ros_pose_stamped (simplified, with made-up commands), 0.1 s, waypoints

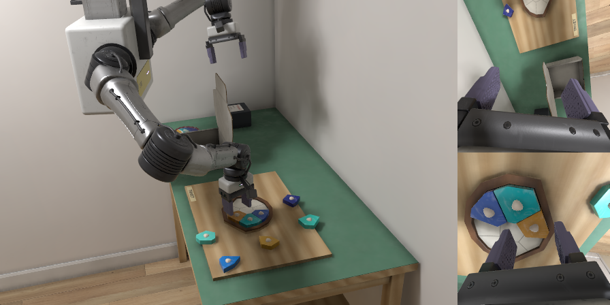R 385 -280 74, 0 0 -100, -79 -62 0, 59. L 369 10 456, 13 -24 -96, -96 20 -18, 94. Base. Camera 437 -1509 877, -5 89 -45, 100 3 -5
right_pose: {position: {x: 0.3851, y: -0.2798, z: 0.0740}, orientation: {x: -0.899, y: 0.438, z: -0.001, w: 0.000}}
right_gripper: {position: 0.0586}
left_pose: {position: {x: 0.3688, y: 0.0102, z: 0.4556}, orientation: {x: 0.617, y: -0.774, z: 0.137, w: 0.025}}
left_gripper: {position: 0.0940}
base: {forward: 0.0000, left: 0.0000, turn_left: 0.000}

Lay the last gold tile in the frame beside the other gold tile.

right_pose: {position: {x: 0.3972, y: -0.2897, z: 0.0765}, orientation: {x: -0.839, y: 0.544, z: -0.001, w: 0.000}}
right_gripper: {position: 0.0651}
left_pose: {position: {x: 0.3682, y: 0.0102, z: 0.4549}, orientation: {x: 0.618, y: -0.774, z: 0.137, w: 0.025}}
base: {forward: -0.0001, left: -0.0001, turn_left: 0.000}
